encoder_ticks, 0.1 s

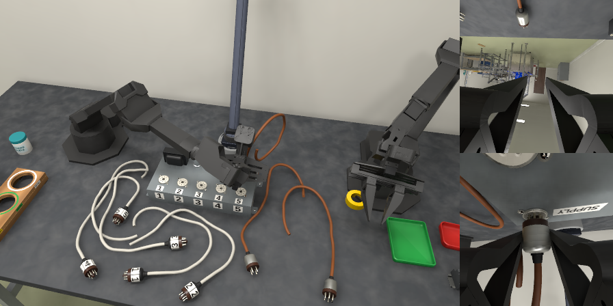R joints 66 53 47 47 98 -109, 133 65 82, -77 6 -63, -9 -100 2, 31. L joints 34 -47 157 -73 24 85, 328 381 187, 89 -15 -43, 15 99 -4, 24. Camera 812 164 816, -69 -15 -71, -21 98 -1
2801,2648,2584,2588,3164,810,31,2440,1516,3832,1222,2317,3013,24

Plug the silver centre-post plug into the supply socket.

2802,2647,2588,2586,3161,806,26,2440,1516,3832,1222,2317,3013,24
